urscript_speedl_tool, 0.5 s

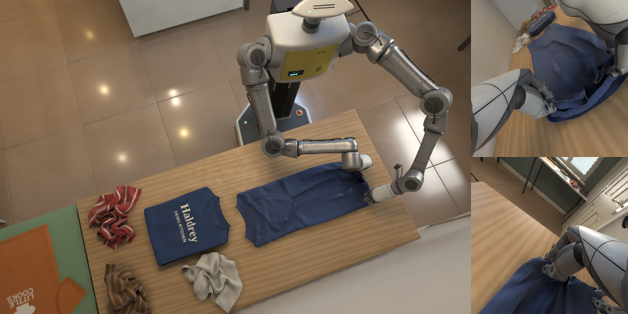R 598 1615 521, 0 100 0, 94 0 33, 0, tips 16 37 134, 23 52 135, 7 53 136, -11 51 132. L 647 1617 365, 0 100 0, 94 0 33, 0, tips 18 -45 135, 24 -60 135, 6 -58 136, -11 -54 131. Base. Camera 2459, 0 94 33, 100 0 0

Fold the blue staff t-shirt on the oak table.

speedl(in_tool([0.003, -0.047, -0.107, 0.00, 0.00, 0.00]), a=5) # right
rq_move(255) # right
set_thumb([0.000, -0.001, -0.002]) # right
set_index([0.000, 0.000, 0.000]) # right
set_middle([0.000, 0.000, 0.000]) # right
set_ring([0.000, 0.000, 0.000]) # right
speedl(in_tool([0.000, -0.045, -0.106, 0.00, 0.00, 0.00]), a=5) # left
rq_move(255) # left
set_thumb([0.000, -0.002, -0.002]) # left
set_index([0.000, 0.000, 0.000]) # left
set_middle([0.000, 0.000, 0.000]) # left
set_ring([0.000, 0.000, 0.000]) # left
set_base([0.000, 0.000, 0.000])
